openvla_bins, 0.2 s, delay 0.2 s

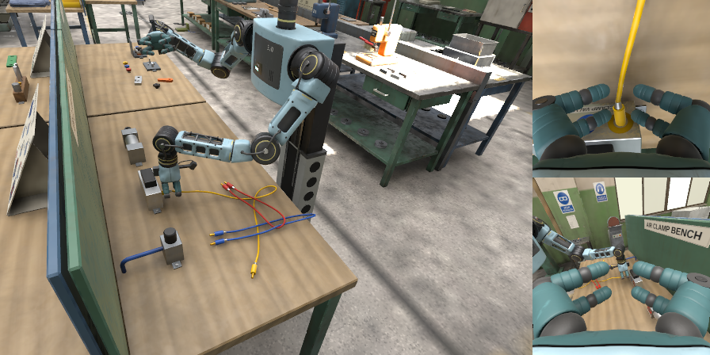R -419 -488 1186, 22 65 -72, -98 18 -13, 25, tips 19 -21 109, 19 21 109, -19 21 109, -19 -21 109. L -331 60 1085, -11 80 58, 37 58 -73, 25, tips 19 21 109, 19 -20 109, -19 -20 109, -19 20 109. Base. Camera 757, 8 -80 -60

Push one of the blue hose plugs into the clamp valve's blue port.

128 128 128 128 128 128 57 128 128 128 128 128 128 128 128 128 128 128 128 142 121 120 123 115 147 57 128 128 128 128 128 128 128 128 128 128 128 128 128 128 128
